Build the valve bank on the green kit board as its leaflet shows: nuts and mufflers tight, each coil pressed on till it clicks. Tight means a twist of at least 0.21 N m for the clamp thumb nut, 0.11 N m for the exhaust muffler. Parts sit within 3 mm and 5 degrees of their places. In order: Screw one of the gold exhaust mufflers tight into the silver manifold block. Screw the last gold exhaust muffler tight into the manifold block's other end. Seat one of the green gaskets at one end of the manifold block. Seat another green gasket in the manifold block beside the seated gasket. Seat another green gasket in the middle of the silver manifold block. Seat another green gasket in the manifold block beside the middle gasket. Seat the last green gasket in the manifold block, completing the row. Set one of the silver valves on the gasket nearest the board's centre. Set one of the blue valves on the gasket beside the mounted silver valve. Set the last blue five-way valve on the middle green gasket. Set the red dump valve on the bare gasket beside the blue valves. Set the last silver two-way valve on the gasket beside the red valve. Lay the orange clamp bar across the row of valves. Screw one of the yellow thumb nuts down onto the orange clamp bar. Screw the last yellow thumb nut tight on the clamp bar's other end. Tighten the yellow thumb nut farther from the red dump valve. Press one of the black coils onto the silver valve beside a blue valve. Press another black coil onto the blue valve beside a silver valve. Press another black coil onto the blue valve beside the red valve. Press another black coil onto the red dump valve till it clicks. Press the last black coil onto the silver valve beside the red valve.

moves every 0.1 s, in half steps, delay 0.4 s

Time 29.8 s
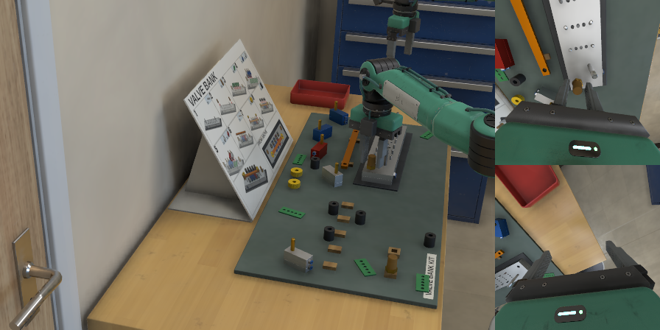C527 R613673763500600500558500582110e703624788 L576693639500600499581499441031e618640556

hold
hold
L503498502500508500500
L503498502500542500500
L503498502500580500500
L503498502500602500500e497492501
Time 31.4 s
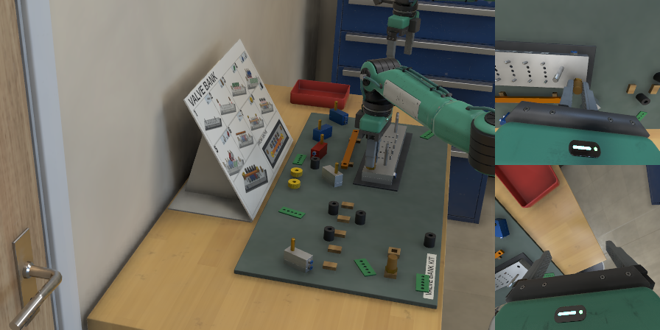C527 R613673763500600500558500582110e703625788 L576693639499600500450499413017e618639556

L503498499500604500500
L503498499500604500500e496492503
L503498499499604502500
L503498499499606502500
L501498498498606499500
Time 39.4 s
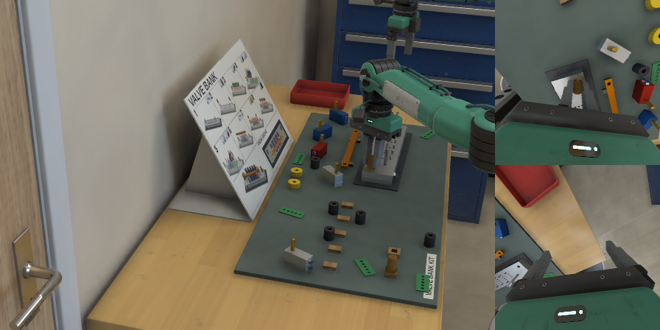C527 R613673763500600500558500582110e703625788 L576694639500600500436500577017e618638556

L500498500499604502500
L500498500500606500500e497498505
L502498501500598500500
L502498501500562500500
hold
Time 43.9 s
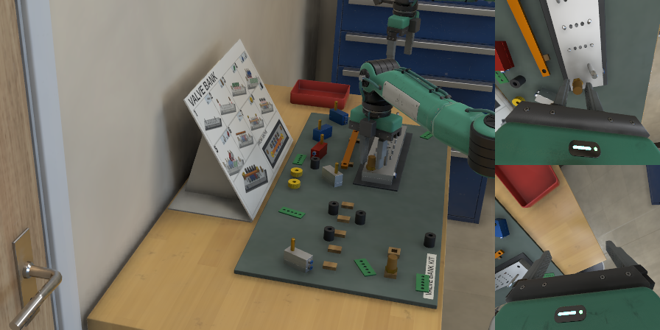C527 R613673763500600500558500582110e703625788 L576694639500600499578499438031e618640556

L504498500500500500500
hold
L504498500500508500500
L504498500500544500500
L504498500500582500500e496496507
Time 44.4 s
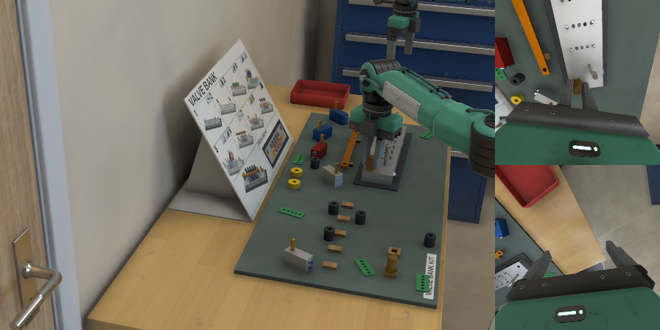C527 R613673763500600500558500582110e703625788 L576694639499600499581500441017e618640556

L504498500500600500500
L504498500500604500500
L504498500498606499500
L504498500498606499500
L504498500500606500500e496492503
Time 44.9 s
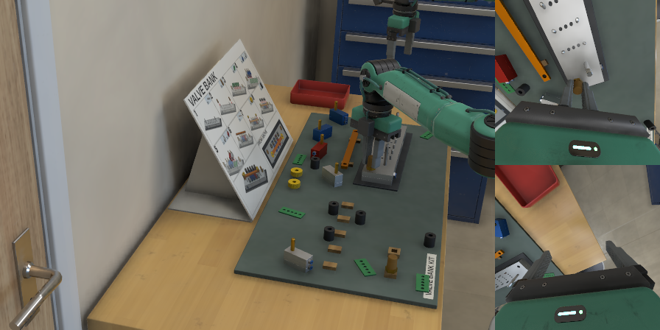C527 R613673763500600500558500582110e703624788 L576694639499600499567500426017e618639556

L503498499500606500500
L503498499498606499500
L503498499498606499500
L503498499500606500500
L503498499500606500500
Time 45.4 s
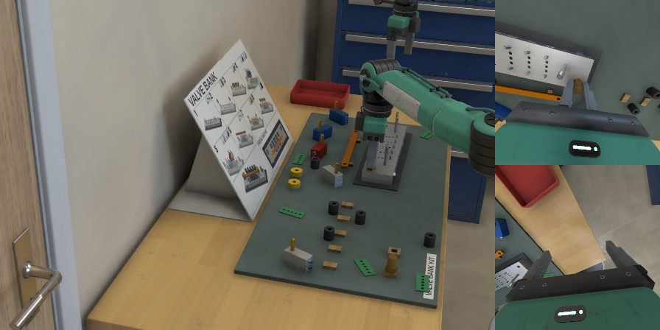C527 R613673763500600500558500582110e703624788 L576694639499600500469499405017e618638556

L503498499500604500500
L503498499500604500500
L503498499499606502500e496496507
L503498499499606502500
L503498499500604500500
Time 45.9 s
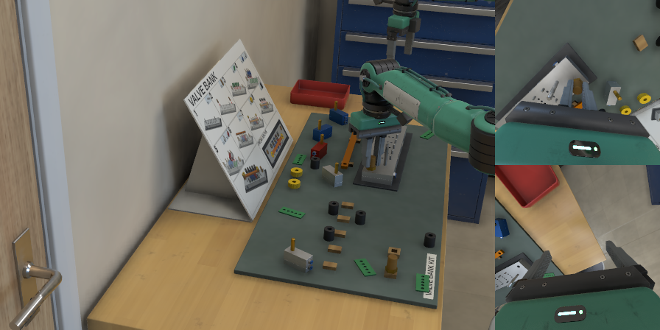C527 R613673764500600500558500582110e703625788 L576694639500600500404500472017e618638556

L503498499500604500500
L503498499499606502500
L503498499499606502500e496492503
L503498499500604500500
L503498499498604499500
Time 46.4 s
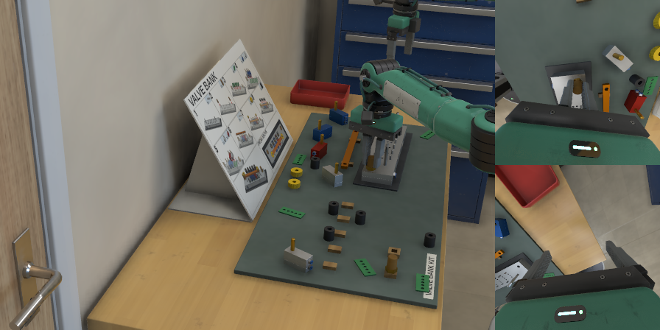C527 R613673763500600500558500582110e703624788 L576694639500600500422500563017e618638556

L503498499500606500500
L503498499500606500500
L503498499500606500500
L502498501500600500500
L502498501500564500500
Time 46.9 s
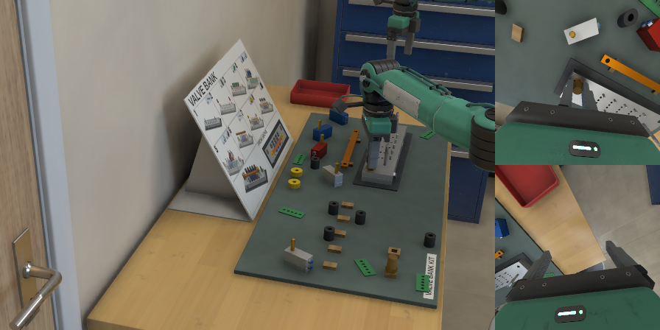C527 R613673763500600500558500582110e703625788 L576694639500600499507501600017e617637556

hold
hold
hold
L503498499500502500516
hold
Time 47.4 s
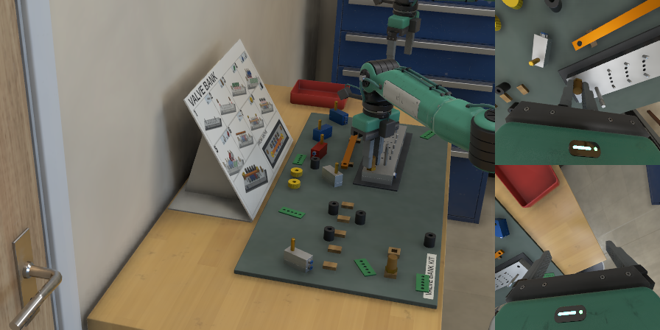C527 R613673763500600500558500582110e703625788 L576694639500600499579501561017e617637556

hold
hold
L502486501
L502470501
L502440501499494502500e495482504
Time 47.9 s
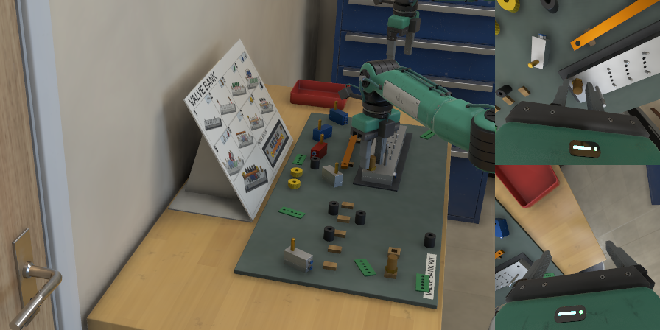C527 R613673763500600500558500582110e703625788 L576694639500600499581500559033e618637556

L503406499499484502500e494474506
L502402476500464500500
L501430436500438500500
L498468401500420500500
L498496384500414500500
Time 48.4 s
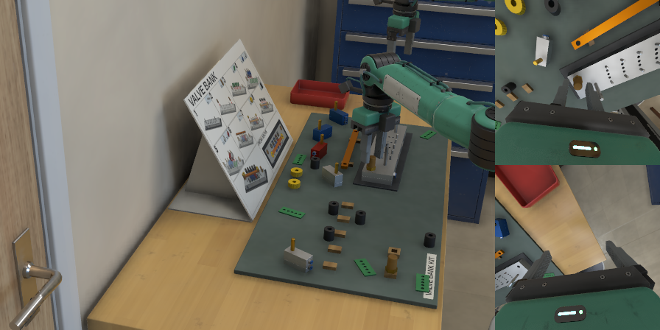C527 R613673763500600500558500582110e703624788 L576688639500600499580501560033e617635556

L498514380500414500500
L497518382500414500500
L497518382500414500500
L498518380500414500500
L497518379500414500500e559484455
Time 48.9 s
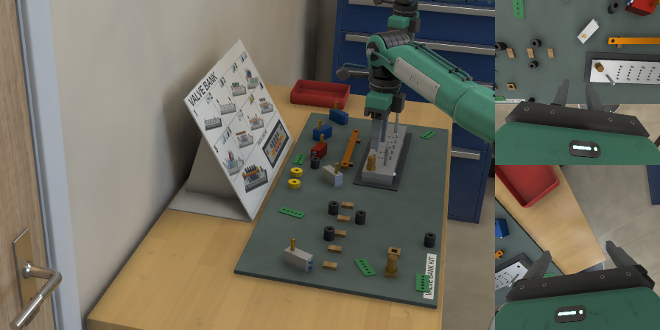C527 R613673763500600500558500582110e703624788 L575673624500600499542501591033e627629544

L497518379500416500500e555492462
L497516382500416500500e554490468
L498516380500414500500
L498518380500414500500
L497518382500416500500
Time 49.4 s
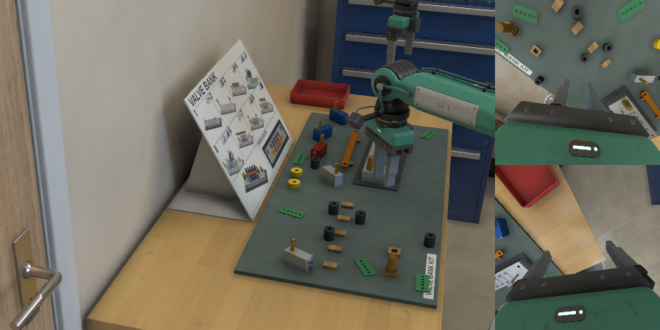C527 R613673763500600500558500582110e703624788 L574679588500600500457500590033e645624528

L498518396500426500500
L498518417498442499500
L500518447497462501500
L502516476
L503510495500496500500
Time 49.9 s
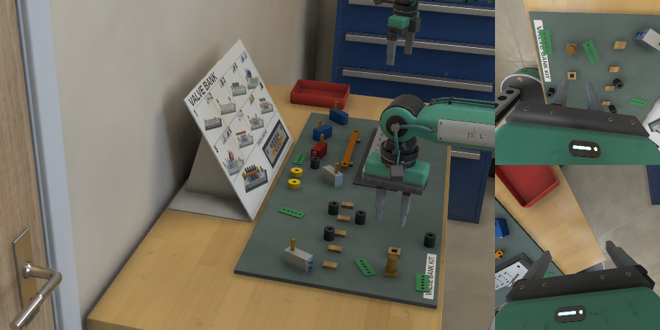C527 R613672763500600500558500582110e703625788 L573685556500600501406500533033e659620521

hold
hold
hold
hold
hold
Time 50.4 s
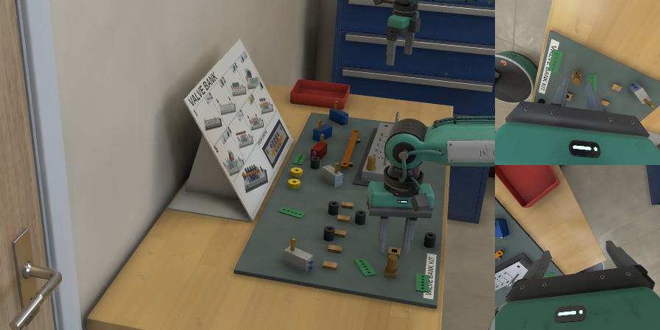C527 R613673763500600500558500582110e703625788 L573689543500600500400500503033e661618520

L503504502
L503514502
L503528502
L503536502e492512502
L503532502
L502520501
L504510500
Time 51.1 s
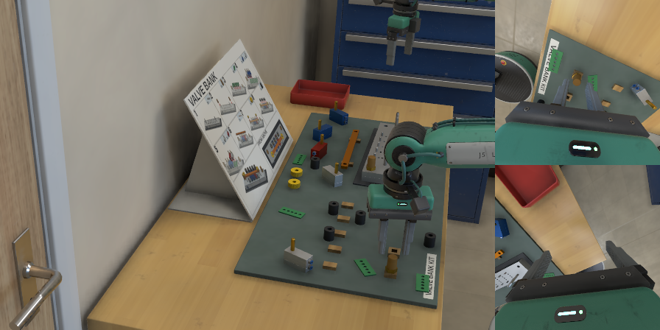C527 R613673763500600500558500582110e703625788 L573691544500600500400500503033e661618520

hold
hold
hold
L502498501500500500467
hold
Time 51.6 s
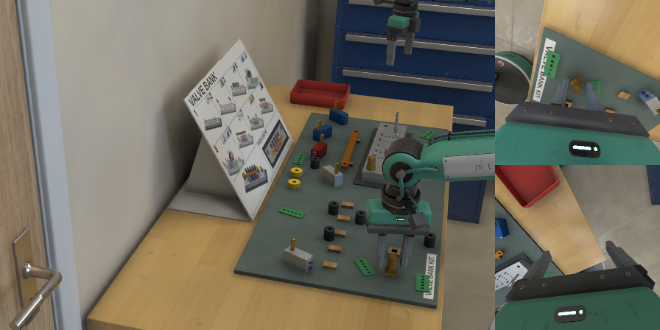C527 R613673763500600500558500582110e703624788 L573699544500600500400500503033e660620520

hold
L503496499
L503492499
L502484501
L502472501
L503458499
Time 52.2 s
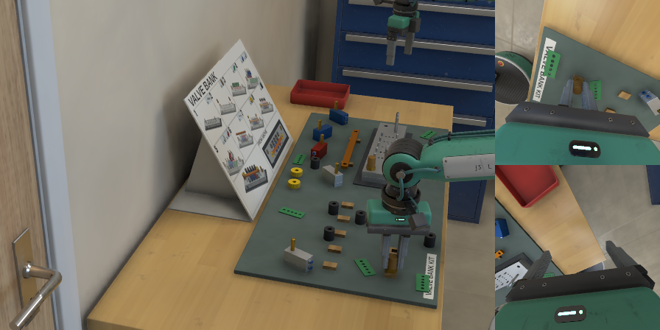C527 R613673763500600500558500582110e703624788 L573699544500600500400500503017e660620520

L503460499
L502476501
hold
hold
hold
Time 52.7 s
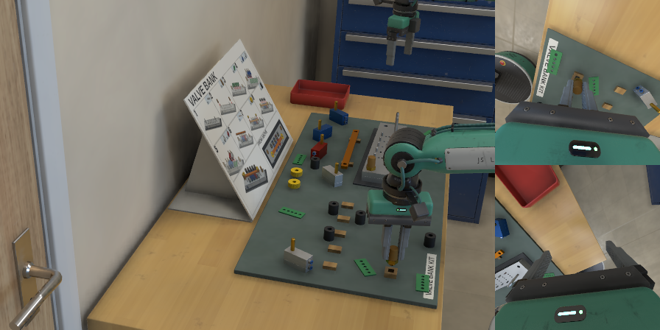C527 R613673763500600500558500582110e703624788 L573692544500600500400500503017e661619520

L506492517499492502500
L510488540499480502500
L515482575500462500500
L518480604501446498500
L521478619500440500500
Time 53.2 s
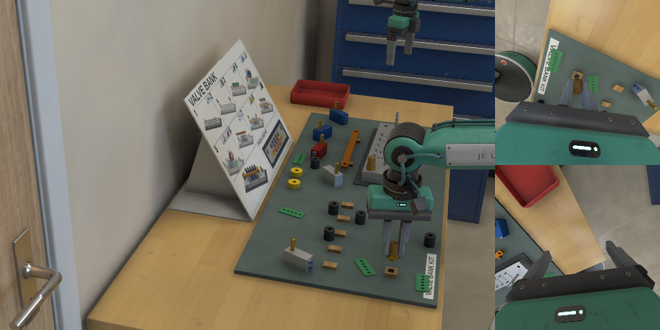C527 R613673763500600500558500582110e703624788 L573691544500600500400500503017e661619520

L521480622500438500500
L522478620501436498500
L521478622501436498500
L521478622500436500500
L520480621500436500500
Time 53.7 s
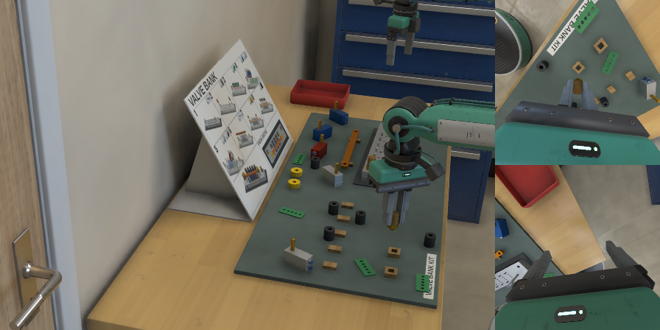C527 R613673764500600500558500582110e703624788 L576687568499600499408499461017e657620522

L520478621502436501500
L521478622502436501500
L521478622501436498500
L522478620501436498500e422524573
L520478621500436500500e424516579
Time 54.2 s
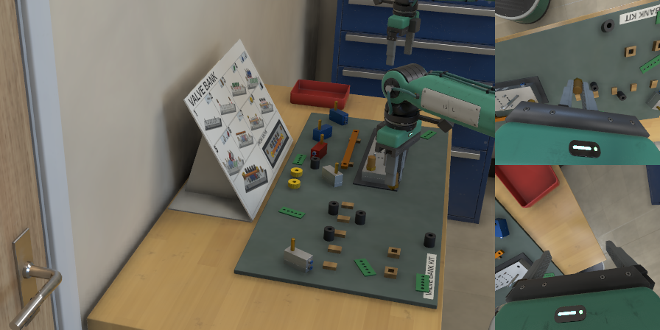C527 R613673763500600500558500582110e703624788 L580682597499600499440499420017e644624529

L520478621500436500500e427514585
L520478621500436500500
L522478620500436500500
L522480620501436503500
L520480621501436503500
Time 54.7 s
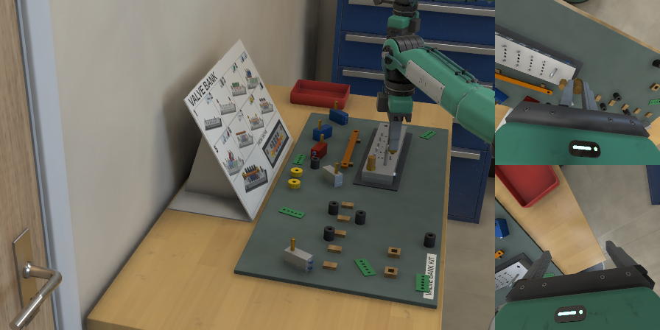C527 R613673763500600500558500582110e703624788 L585677630500600500494500400017e624631546

L520478621500438500500
L521478622500438500500
L522480620502436501500e468494622
L521484619502436501500
L519504609502436501500
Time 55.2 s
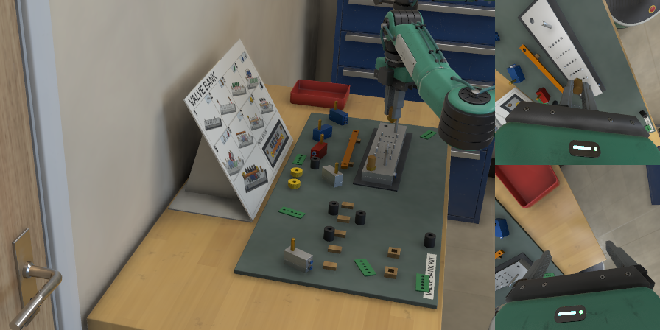C527 R613673763500600500558500582110e703624788 L590672665500600499555499417017e608634573

L517536592501442503500
L511576554501464503500
L504598521502486501500
L502586501e505536496
L502556497
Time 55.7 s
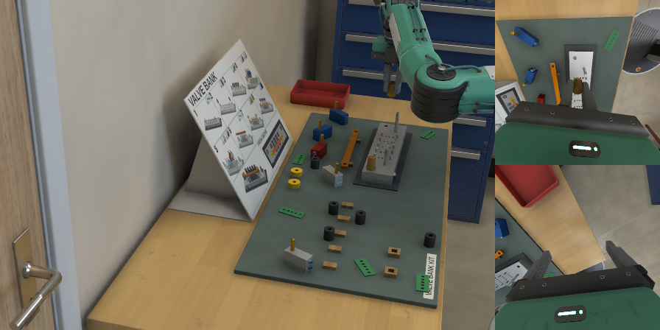C527 R613673764500600500558500582110e703624788 L595670696500600499592499461017e600634604

L502526497
L503508499
hold
hold
hold
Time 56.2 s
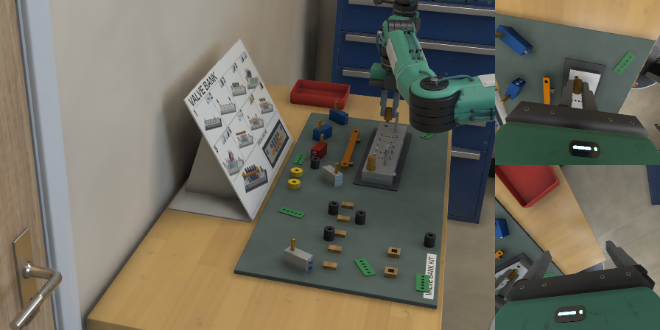C527 R613673763500600500558500582110e703624788 L595690701500600500596500471017e601642609

hold
hold
L501498498
hold
hold
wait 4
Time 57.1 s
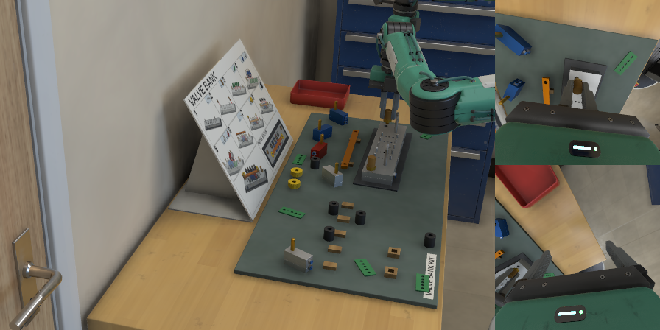C527 R613673764500600500558500582110e703624788 L595691701500600500596500471017e601643609

hold
hold
L502500501
L499502502
hold
L501500503
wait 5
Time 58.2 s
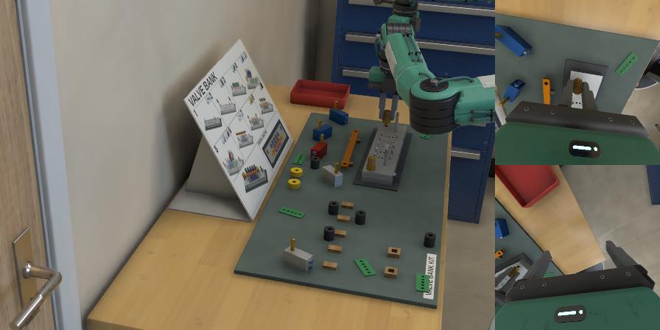C527 R613673764500600500558500582110e703624788 L595691701500600499596500471017e601643609

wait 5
L502500501
L502502501498500499500
L503504499
L503506499
L503506499
L502504501
hold
hold
hold
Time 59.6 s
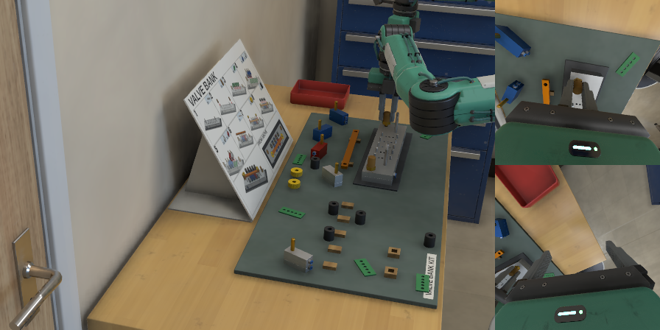C527 R613673764500600500558500582110e703624788 L595693701500600499596500471017e601644610

L503502499500546500500
L503504499500592500500
L503504499500610500500e499494502
L503504499500612500500
L503504499498614499500
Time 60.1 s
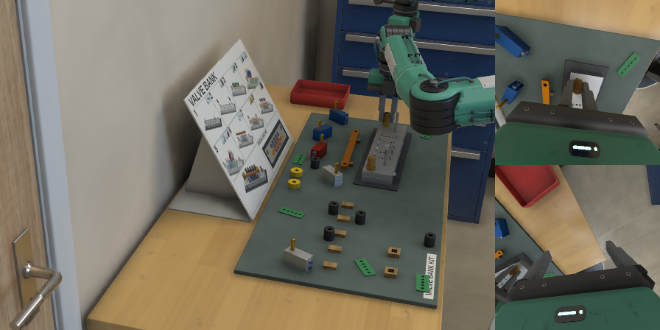C527 R613673763500600500558500582110e703624788 L595693701500600499596500471017e601644610

L503504499499614497500e498490503
L503504499499612497500
L503504499498612499500
L504504497498614499500
L504504497498614499500e499490502
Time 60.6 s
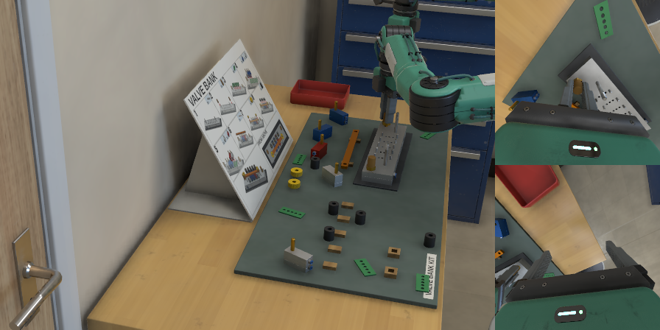C527 R613673764500600500558500582110e703624788 L595693701499600499524499403017e601642610

L504504497498612499500
L502504497498612499500
L502504497498614499500
L502502497498614499500
L502502497498612499500e499492506
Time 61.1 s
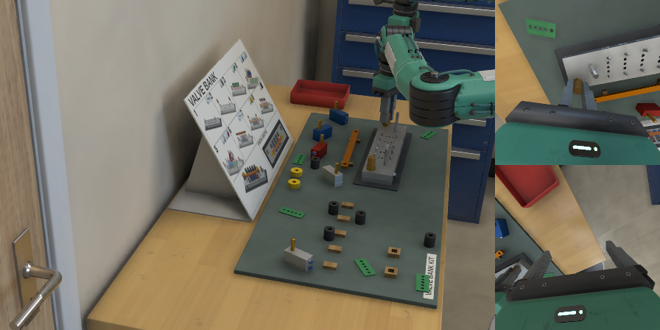C527 R613672764500600500558500582110e703624788 L595693702499600499429499429017e601640609

L502502497498612499500
L502502497498614499500
L502502497498614499500e499492506
L502502497498612499500
L502502497498612499500
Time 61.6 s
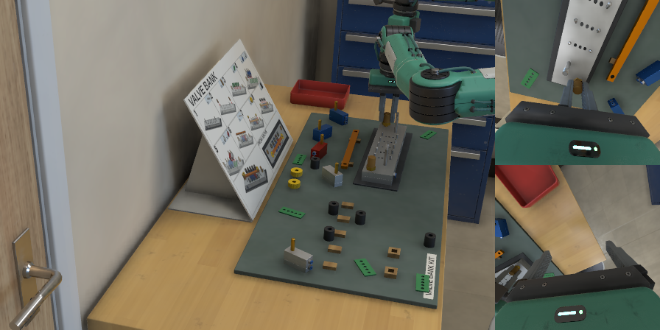C527 R613673764500600500558500582110e703624788 L595693702499600500403499523017e601638609

L499502497498614499500
L499502497498614499500e500498504
L499502497498612499500
L501502498498612499500e500496504
L501502498498612499500
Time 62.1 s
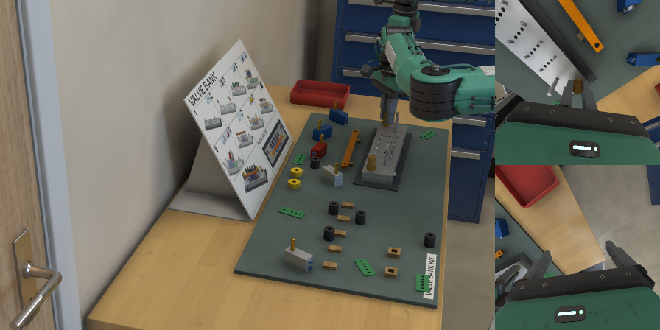C527 R613673764500600500558500582110e703624788 L595693702499600500470500595017e600636609

L501502498500614500500e500496504
L501502498500614500500
L501502498500606500500
L501502498500568500500
hold
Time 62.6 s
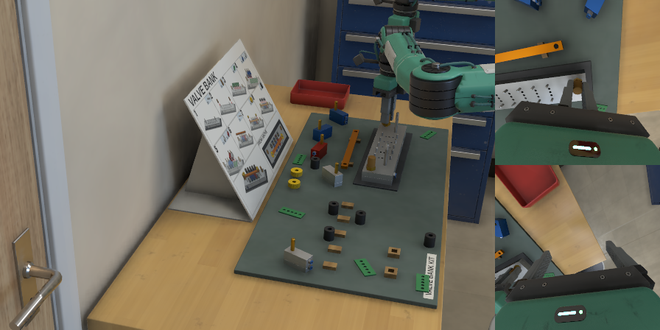C527 R613672763500600500558500582110e703624788 L595693701500600499566501575017e600635609

hold
hold
L501502498500500500515
L501502498500500500514
hold
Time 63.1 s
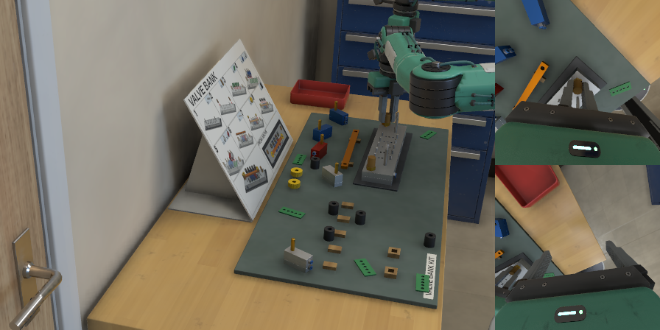C527 R613673764500600500558500582110e703624788 L595693701500600499597501524017e600635609

hold
L504498500500476500500e499494506
L504498500499432502500
L502496501499400502500
L502496501500388500500
L503498499500388500500e501506503
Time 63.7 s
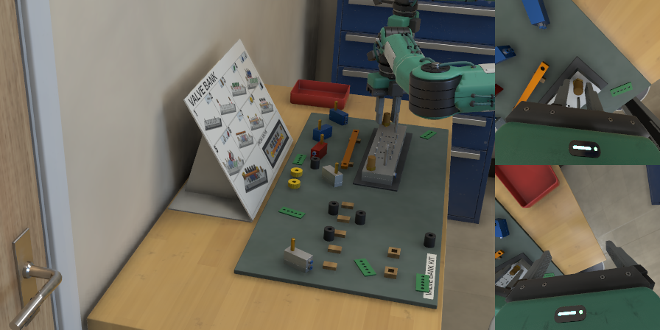C527 R613673764500600500558500582110e703624788 L594694701500600499597500524031e600635609

L501498498499388502500
L502498501499388502500
L503498499499386502500
L503498499499386502500e501506503
L503498499501388503500
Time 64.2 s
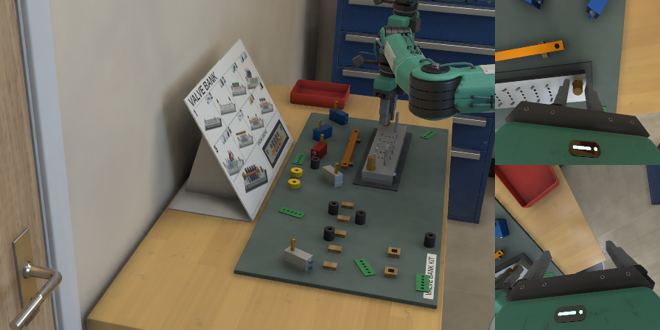C527 R613672764500600500558500582110e703624788 L595694701500600499547501588031e600635609

L502498501501388503500e500502504
L502498501500388500500
L502496501500388500500
L503498499499388502500
L503498499499386502500e501506503
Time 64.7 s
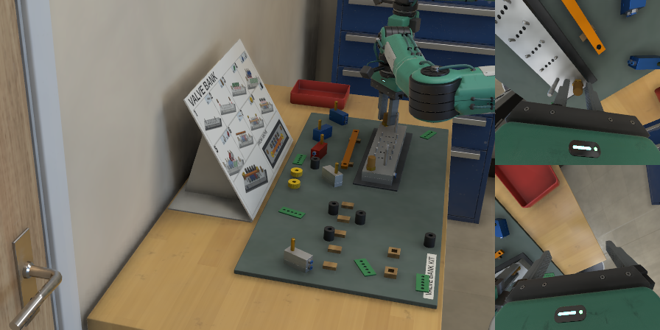C527 R613672764500600500558500582110e703624788 L595694701500600499448501585031e600637609

L503498499500386500500
L503496499500388500500
L503498499499388502500e501506503
L502498501501388503500
L502498501501388503500
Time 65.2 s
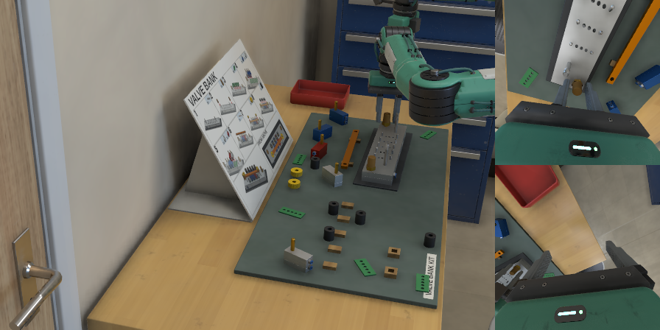C527 R613673764500600500558500582110e703624788 L595694701500600499400500499031e601638609

L503498499500388500500e501506507
L503498499500386500500
L502496501502386501500
L503498499501388503500
L503498499499412502500
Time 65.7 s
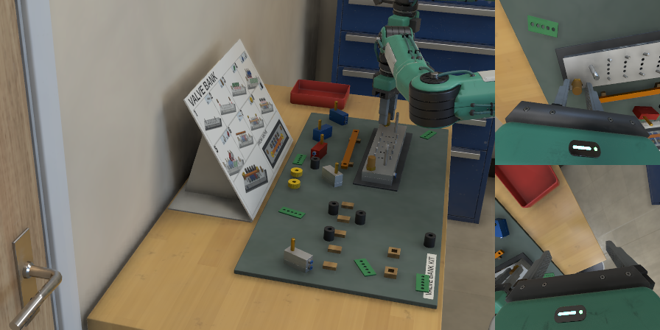C527 R613673764500600500558500582110e703624788 L595693701499600499450499414031e601640609

L502498501500456500500
hold
L503498499
hold
L503498499500500500469
